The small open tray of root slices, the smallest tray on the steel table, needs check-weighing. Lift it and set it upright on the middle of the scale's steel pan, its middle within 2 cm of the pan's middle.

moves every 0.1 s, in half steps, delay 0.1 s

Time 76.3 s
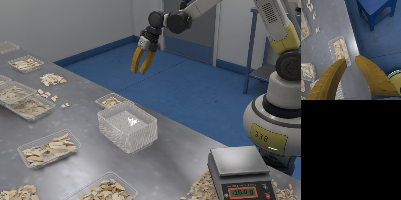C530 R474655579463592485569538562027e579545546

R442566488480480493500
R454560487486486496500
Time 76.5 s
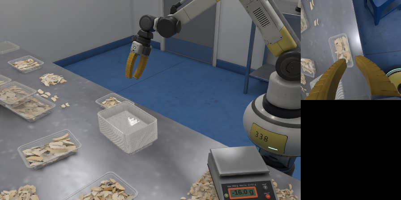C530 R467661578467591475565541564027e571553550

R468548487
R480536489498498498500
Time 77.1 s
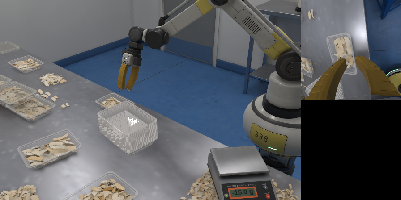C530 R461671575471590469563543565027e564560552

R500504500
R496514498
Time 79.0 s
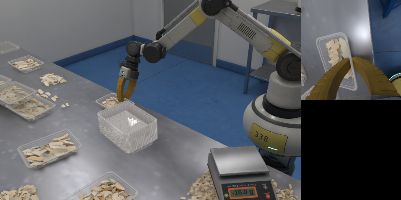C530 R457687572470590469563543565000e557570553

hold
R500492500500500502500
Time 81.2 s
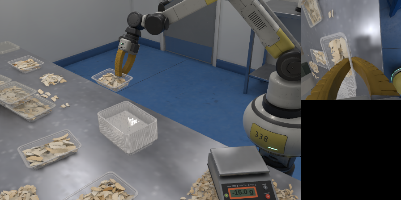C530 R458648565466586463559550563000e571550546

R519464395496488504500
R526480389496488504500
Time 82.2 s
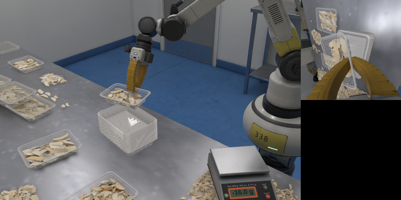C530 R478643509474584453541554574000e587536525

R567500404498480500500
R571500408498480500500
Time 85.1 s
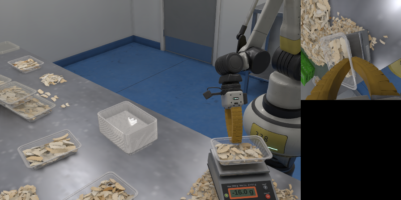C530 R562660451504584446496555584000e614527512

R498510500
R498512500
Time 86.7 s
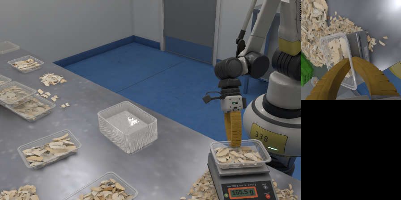C530 R561665451504584445496555584000e608529509

hold
hold
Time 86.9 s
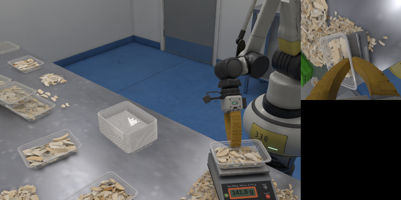C530 R561665451504584445496555584000e608529509

hold
hold
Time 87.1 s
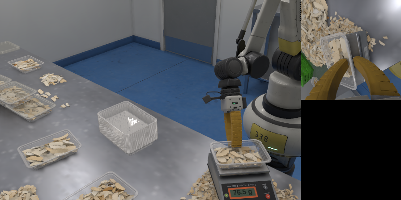C530 R561664451504584445496555584031e608529509

hold
R502498500
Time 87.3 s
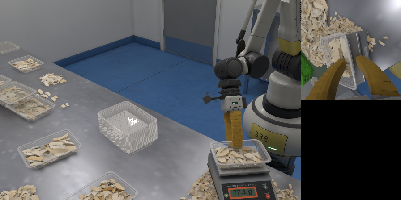C530 R561665451504584446496555584031e608529509

R500490506
R500478514
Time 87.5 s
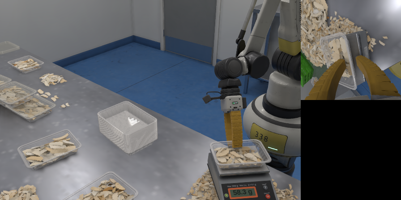C530 R562664451504584446496555584031e609528510

R499462522
R499446528
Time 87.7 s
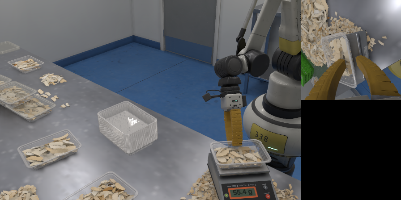C530 R561661453504584446496555584031e615527513

R499428524
R499416518
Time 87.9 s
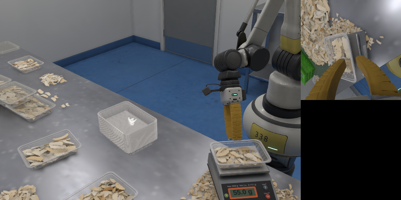C530 R561655456504584446496554584031e625526518

R500414510
R500424504
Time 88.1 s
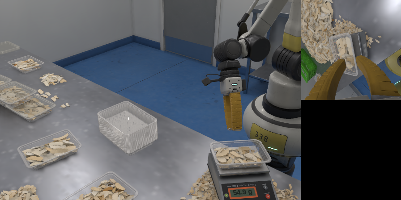C530 R561646458504584446496554584031e637526522

R498438500
R500454500
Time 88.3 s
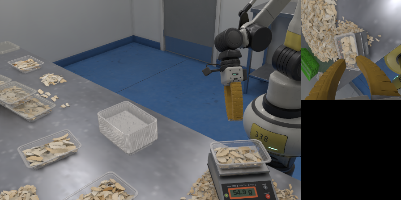C530 R561639458504584446496554584031e644527525

R500474500
hold
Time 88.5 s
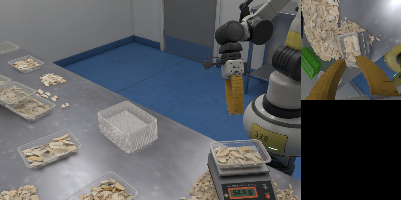C530 R561634458504584446496554584031e647528526

hold
R498500498
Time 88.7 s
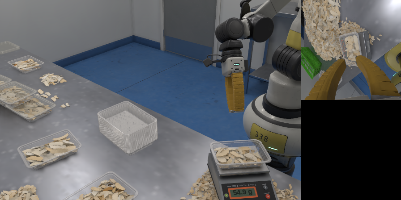C530 R561634458504584446496554584031e647528526

hold
hold
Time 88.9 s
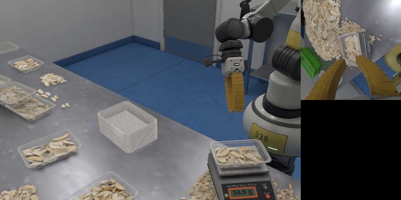C530 R561634458504584446496555584031e647528526

hold
hold
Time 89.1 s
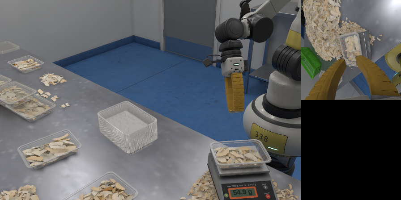C530 R561634458504584445496555584031e647528526

hold
hold
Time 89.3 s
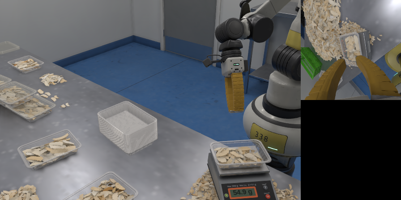C530 R561634458504584445496555584031e647528526

hold
hold
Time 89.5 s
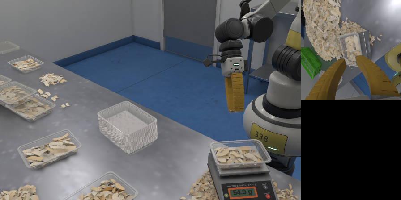C530 R561634458504584445496555584031e647528526

hold
hold
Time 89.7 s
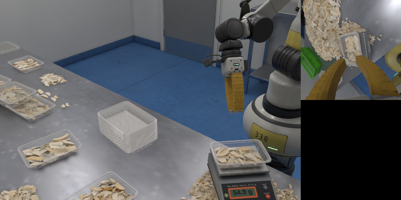C530 R561634458504584445496555584031e647528526

done
